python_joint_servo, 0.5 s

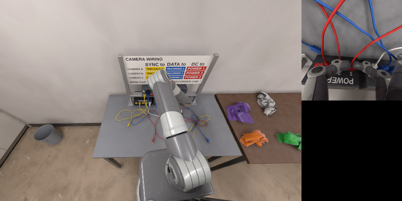R joints -9 74 -39 103 -39 -48 -13, 649 -214 44, 50 -5 -86, 8 100 -1, 3, tips 0 -14 157, 30 126 156, 0 12 160, -30 126 156. Torso joints 925. Base. Camera 11 146 988, 61 -9 -79, -14 -99 0
arm.servo_j([-0.163, 1.293, -0.686, 1.803, -0.674, -0.839, -0.219])
arm.gripper.move(0.003)
arm.move_thumb(0.000, -0.014, 0.157)
arm.move_index(0.030, 0.126, 0.156)
arm.move_middle(0.000, 0.012, 0.160)
arm.move_ring(-0.030, 0.126, 0.156)
torso.move(0.925)
base.move(0.000, 0.000, 0.000)

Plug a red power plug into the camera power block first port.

arm.servo_j([-0.167, 1.279, -0.687, 1.827, -0.653, -0.855, -0.239])
arm.gripper.move(0.034)
arm.move_thumb(0.000, -0.032, 0.158)
arm.move_index(0.030, 0.125, 0.157)
arm.move_middle(0.000, 0.024, 0.160)
arm.move_ring(-0.030, 0.125, 0.157)
base.move(0.001, 0.000, 0.001)
